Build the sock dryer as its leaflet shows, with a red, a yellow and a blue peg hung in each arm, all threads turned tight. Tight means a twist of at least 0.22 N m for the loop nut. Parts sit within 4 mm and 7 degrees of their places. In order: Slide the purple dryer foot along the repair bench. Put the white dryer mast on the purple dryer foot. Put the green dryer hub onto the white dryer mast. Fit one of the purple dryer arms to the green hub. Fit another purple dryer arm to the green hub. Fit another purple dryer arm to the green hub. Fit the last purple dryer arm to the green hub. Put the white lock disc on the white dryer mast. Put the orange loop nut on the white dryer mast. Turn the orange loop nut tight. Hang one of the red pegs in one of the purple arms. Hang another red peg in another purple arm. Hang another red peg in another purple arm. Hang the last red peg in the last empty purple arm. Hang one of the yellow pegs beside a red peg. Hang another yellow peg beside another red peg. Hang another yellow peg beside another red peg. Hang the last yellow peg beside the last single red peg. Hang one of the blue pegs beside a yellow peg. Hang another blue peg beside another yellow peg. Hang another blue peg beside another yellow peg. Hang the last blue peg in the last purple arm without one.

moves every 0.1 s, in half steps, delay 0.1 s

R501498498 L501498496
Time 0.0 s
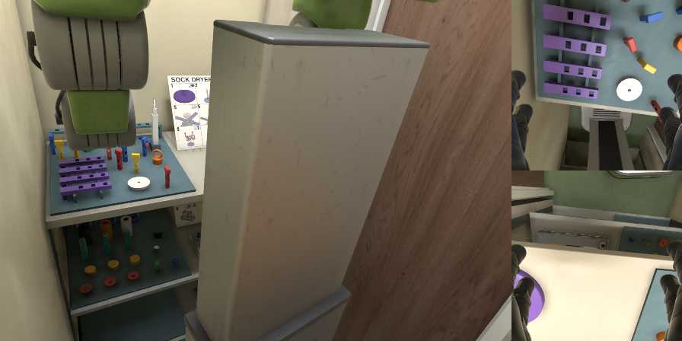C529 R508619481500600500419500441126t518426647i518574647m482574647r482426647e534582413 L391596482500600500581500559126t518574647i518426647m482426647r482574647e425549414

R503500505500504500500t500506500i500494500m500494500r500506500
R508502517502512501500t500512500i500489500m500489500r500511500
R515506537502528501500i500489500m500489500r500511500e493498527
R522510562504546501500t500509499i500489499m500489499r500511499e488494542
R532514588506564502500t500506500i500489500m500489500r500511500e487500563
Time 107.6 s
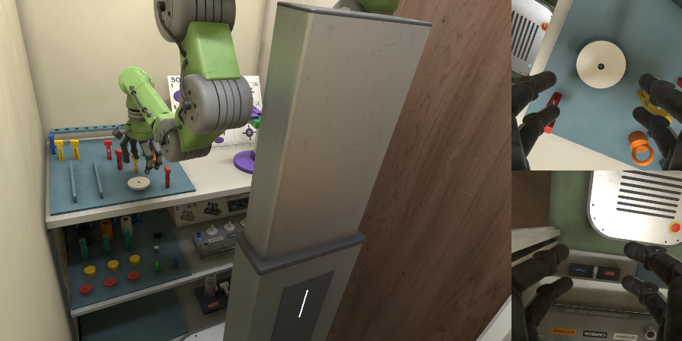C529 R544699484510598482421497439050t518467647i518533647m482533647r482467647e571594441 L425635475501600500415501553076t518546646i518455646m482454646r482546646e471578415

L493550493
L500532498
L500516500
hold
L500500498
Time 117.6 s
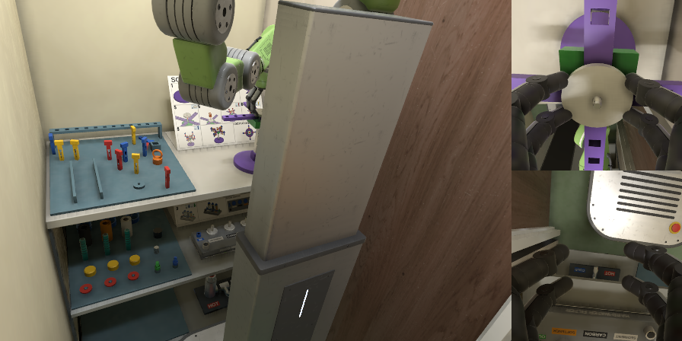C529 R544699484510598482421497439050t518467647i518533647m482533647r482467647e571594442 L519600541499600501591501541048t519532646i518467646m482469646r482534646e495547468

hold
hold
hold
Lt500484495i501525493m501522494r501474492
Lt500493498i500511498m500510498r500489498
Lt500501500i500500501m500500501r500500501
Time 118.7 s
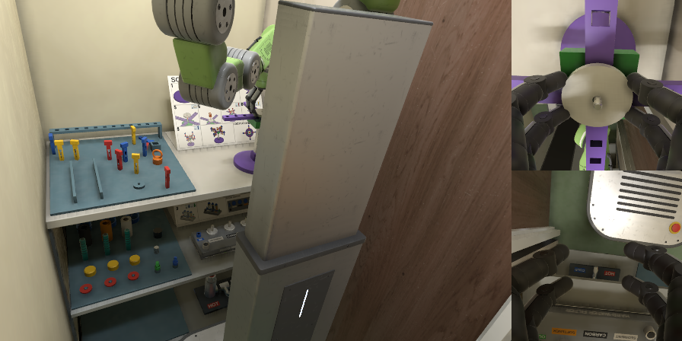C529 R544699484510598482421497439050t518467647i518533647m482533647r482467647e571594442 L518600541499600501591501541054t519534646i518465646m482466646r482536646e495547468

Lt500508501i500493501m500492501r500507501
Lr500505500
hold
L501490496500500498500
L503480494
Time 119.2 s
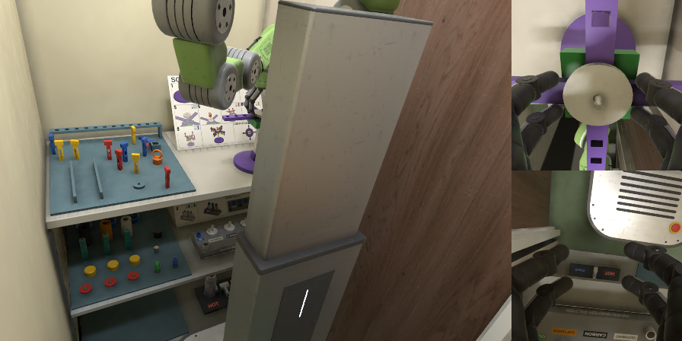C529 R544699484510598482421497439050t518467647i518533647m482533647r482467647e571594442 L519600541499600501591501541071t519543647i518457647m482458647r482544646e495547468

L501476496r500499500
L501480496
hold
hold
L498498498
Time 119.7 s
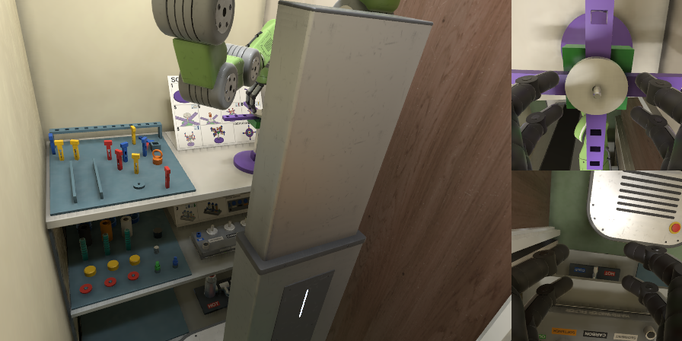C529 R544699484510598482421497439050t518467647i518533647m482533647r482467647e571594442 L519595541500600501591500542071t519543647i518457647m482457647r482543646e495545468

hold
Lt499499500i500502500m500502500r500498500
L493492495500494498500t499493500i500507500m500507500r500493500
L485484492500486498500t500488500i500512500m500512500r500488500
L467470488500468500500t500488500i500512500m500512500r500488500
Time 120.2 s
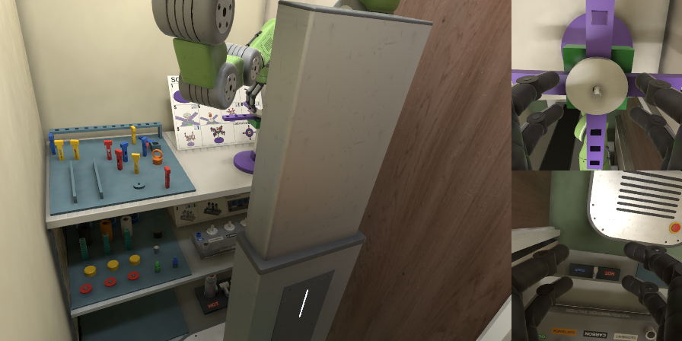C529 R544699484510598482421497439050t518467647i518533647m482533647r482467647e571594442 L518594541500600501590499544064t518540647i518460647m482461647r482540646e494545468

L450458483500452502500t500488500i500512500m500512500r500488500
L432462479500434500500t500494499i500508499m500508499r500492499
L420476476498422500500t500498500i500501500m500501500r500499500
L413496473498414500500t500498500i500502500m500502500r500499500
L411508472498412500500t500488497i500515496m500515496r500486496e461518477
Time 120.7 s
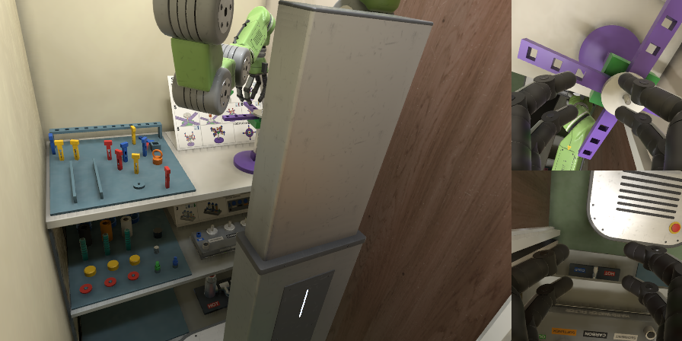C529 R544699484510598482421497439050t518467647i518533647m482533647r482467647e571594442 L502587536500600501554499584039t518528647i518473646m482473646r482528646e485547462

L411518472498412502500t500499500i500501500m500501500r500499500e461518475
L411518474498412502500t500501500i500499500m500499500r500500501e463514475
L413520475498414502500i500494502e465516477
L413518473500414500500e465514477
L413518473500414500500e466518480
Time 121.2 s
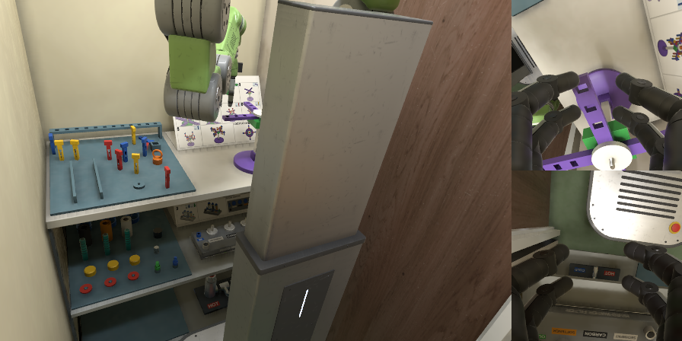C529 R544699484510598482421496439050t518467647i518533647m482533647r482467647e570593442 L479591530500600500478500598035t518525646i518475646m482475646r482525647e476552455

L413518473498412500500e468514482
L413522473498414502500e470514482
L413524475500414502500e470518482
Re502502498 L415536475500414500500e470534486
L415550475500414500500
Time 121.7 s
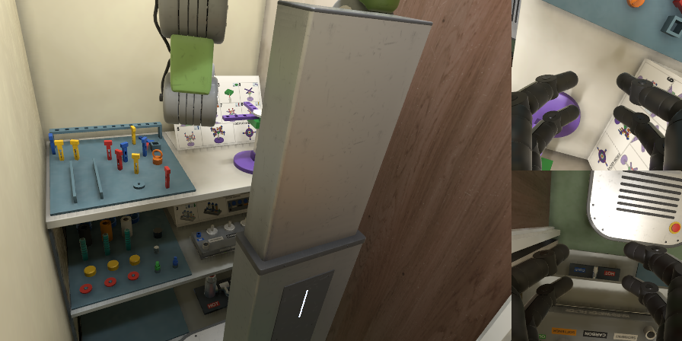C529 R544699484510598482421497439050t518467647i518533647m482533647r482467647e571594441 L456597524500600500415500553035t518525646i518475647m482475646r482526647e467557450

L415572473500414502500
L415590473500414502500
L422598476500420500500
L430598479500430500500
L448590483500448502500
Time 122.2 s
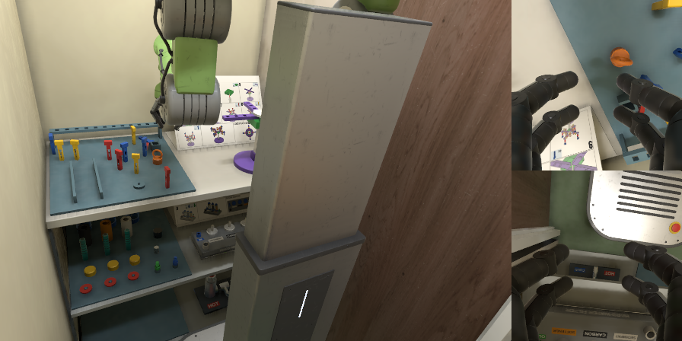C529 R544699484510598482421497439050t518467647i518533647m482533647r482467647e571594442 L435619518501600500402501480035t518525646i518475647m482475646r482526647e460572447

L465574487502464502500
L483552494502480502500
L496530498
L502512498
L502504498
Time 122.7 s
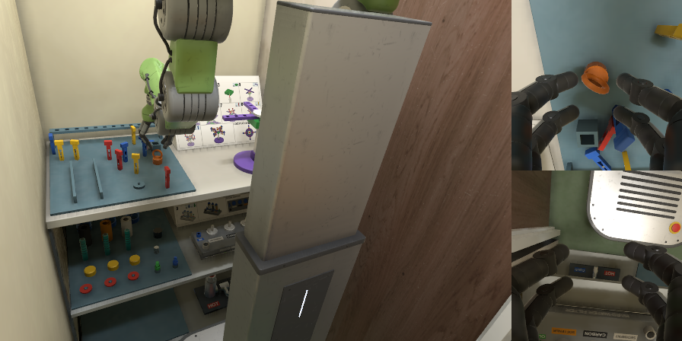C529 R544699484510598482421497439050t518467647i518533647m482533647r482467647e571594441 L428634516500600499409500458035t518525646i518475647m482475646r482526647e459577446

hold
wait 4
L502498498
hold
hold
L500518500
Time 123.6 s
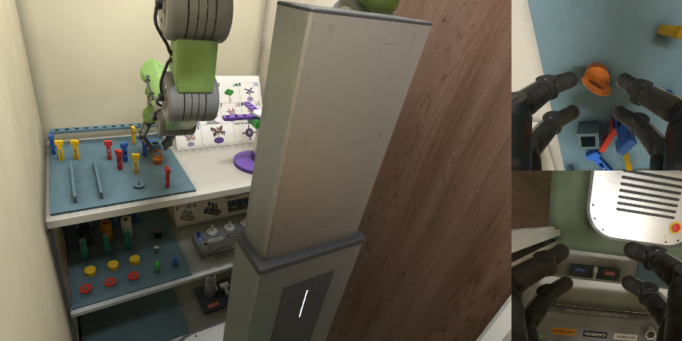C529 R544699484510598482421497439050t518467647i518533647m482533647r482467647e571594442 L428634516500600500409500458035t518525646i518475647m482475646r482526647e459577446

L498540500
L498552500
L500552500
L502542498
L500526498
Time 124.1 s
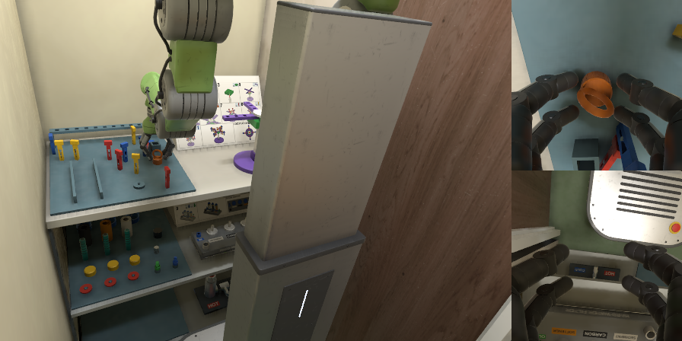C529 R544699484510598482421497439050t518467647i518533647m482533647r482467647e571594442 L428646517500600499409500458035t518525646i518475647m482475646r482526647e459580446

L501512496502500500500
hold
hold
hold
Lt500498500i500503500m500502500r500497500
Lt500492500i500509500m500508500r500491500
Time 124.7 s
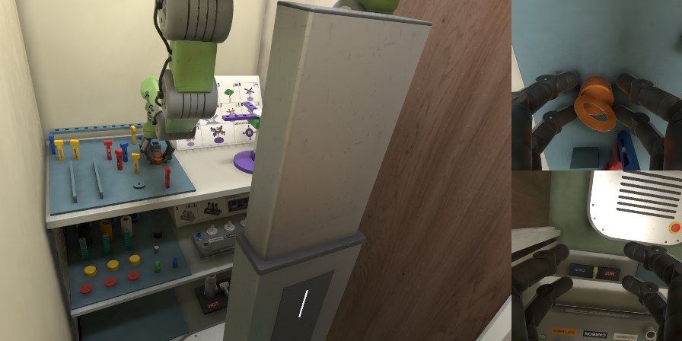C529 R544699484510598482421497439050t518467647i518533647m482533647r482467647e571594442 L428648516500600500409500458035t518525646i518475647m482475646r482525647e459580446

Lt500489500i500512500m500511500r500488500
Lt500489500i500512500m500511500r500487500
Lt500498499i500504498m500503499r500495498
Lt500491496i500515494m500514495r500485494
Lt500483492i500525487m500525488r500475487
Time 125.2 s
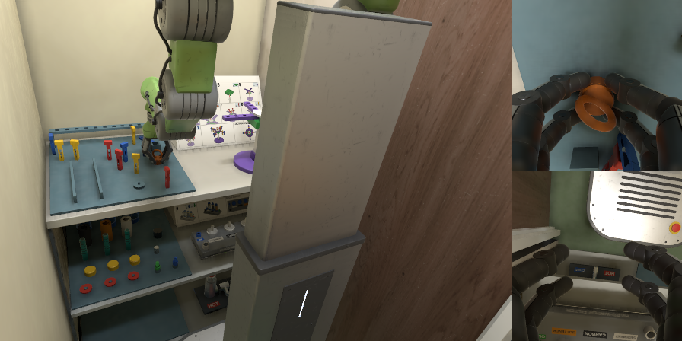C529 R544699484510598482421497439050t518467647i518533647m482533647r482467647e571594442 L428648516500600500409500458012t518514645i518487646m482485646r482513646e459580446

Lt500478489i500532482m500531483r500468482
Lt500480490i500529484m500528484r500470483
L502490498
L504478501500498500500
L516458504500496500500r500471483
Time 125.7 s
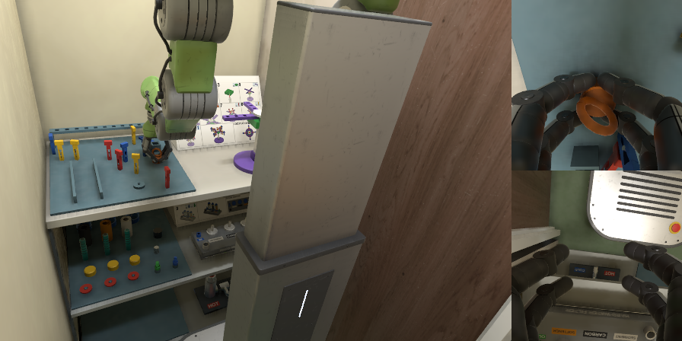C529 R544699484510598482421497439050t518467647i518533647m482533647r482467647e571594442 L428646516500600500409500458000t520507643i518491644m482489645r482511645e459580446

L533436508500492500500
L559412514500486500500
L580394518500480500500
L602378525500474500500
L615374531498472498500
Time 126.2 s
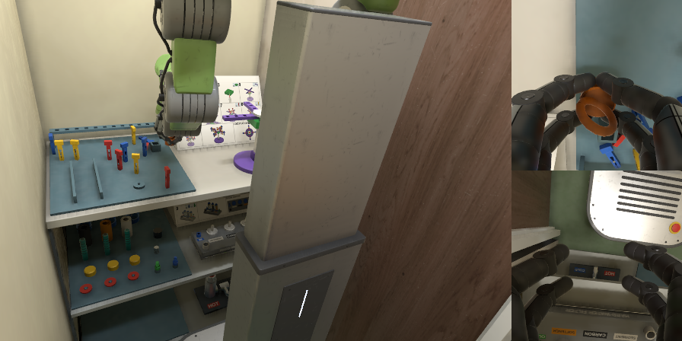C529 R544699484510598482421497439050t518467647i518533647m482533647r482467647e571594442 L444623521499600501416500445000t520506643i518491644m482489645r482511645e465576447

Re500498500 L623376534498470498500e535438539
Re500498502 L623382534498468498500e540418537
Re500498500 L623396532500468498500e542410534
Re498500500 L623412530500470498500e544414532
Re502500500 L623432530500470498500e546426532
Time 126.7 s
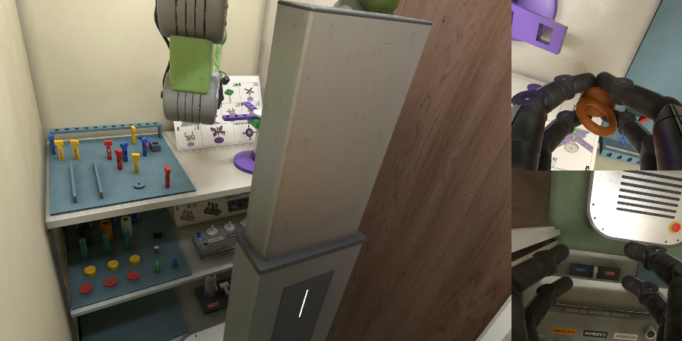C529 R544699484510598482421497439050t518467647i518533647m482533647r482467647e571594442 L476595529499600501435500424000t520506643i518491644m482489644r482511645e475556455

L623448530500468498500e548442536
L621462530500468498500e549458539
L619468530502470498500e553468541
L609478528502474498500
L596488524502476498500
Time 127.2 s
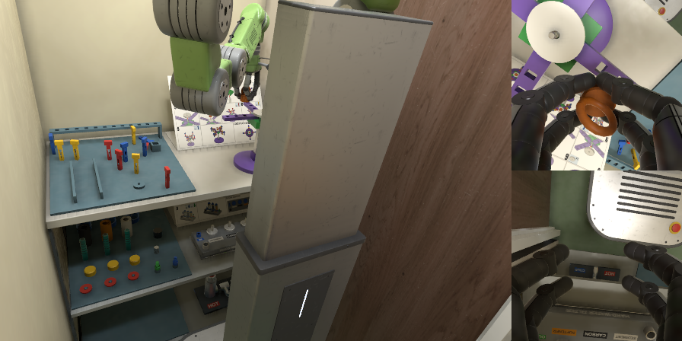C529 R544699484510598482421497439050t518467647i518533647m482533647r482467647e571594442 L507585538499600501458500409000t520506643i518491644m482489644r482511645e489545465

L572504517502482498500
L549520510502488498500
L524524503502492498500
L508518499
hold
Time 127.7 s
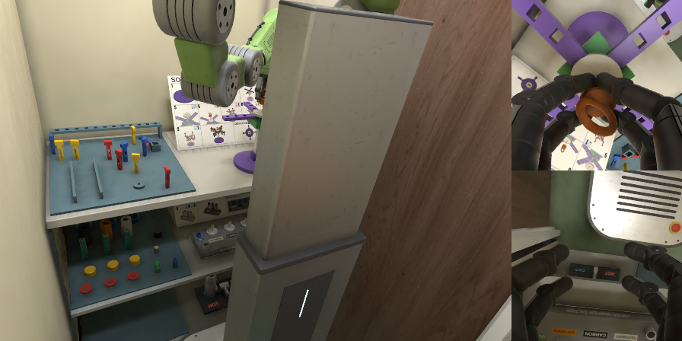C529 R544699484510598482421497439050t518467647i518533647m482533647r482467647e571594442 L519589541500600501468501405000t520506643i518491644m482489644r482511645e495547469

hold
hold
hold
L498500498
hold
L497498496
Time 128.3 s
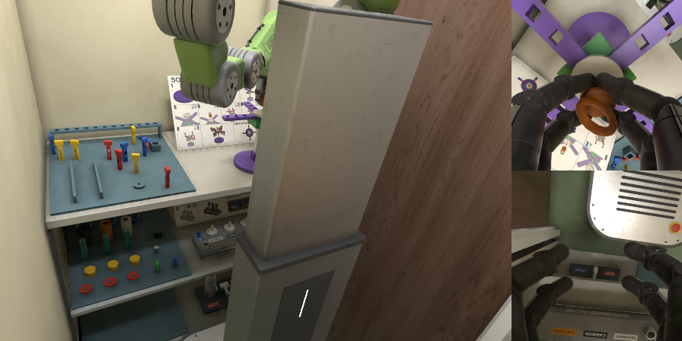C529 R544699484510598482421497439050t518467647i518533647m482533647r482467647e571594442 L519589541500600502468502405000t520506643i518491644m482489644r482511645e495547469

hold
hold
hold
L500508498501500506500
L500516500503500510500
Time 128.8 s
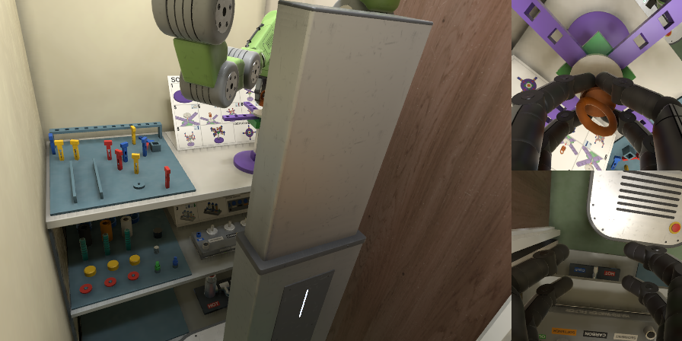C529 R544699484510598482421497439050t518467647i518533647m482533647r482467647e571594442 L519590541498600502468501405000t520506643i518491644m482489644r482511645e495548469

L500518498501500508500
L500516498
L500512498
L498510498
hold
